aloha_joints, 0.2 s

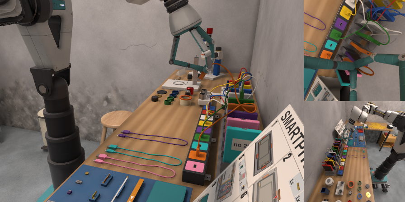R joints 103 48 -99 124 71 -76 85, 611 -125 240, 44 7 -90, 90 -10 43, 0, tips 0 -5 164, 5 1 168, -8 2 168. Torso joints 378. Base. Camera 611 -766 409, -23 90 -36, 97 25 -1
[1.799, 0.829, -1.723, 2.171, 1.248, -1.331, 1.485, 0.00, 0.000, -0.005, 0.164, 0.005, 0.001, 0.168, -0.008, 0.002, 0.168, 0.378, 0.000, 0.000, 0.000]

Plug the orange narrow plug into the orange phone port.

[1.728, 0.795, -1.772, 2.088, 0.983, -1.222, 1.509, 0.00, 0.000, 0.000, 0.162, -0.009, -0.005, 0.160, 0.004, -0.003, 0.160, 0.377, 0.000, 0.000, 0.000]
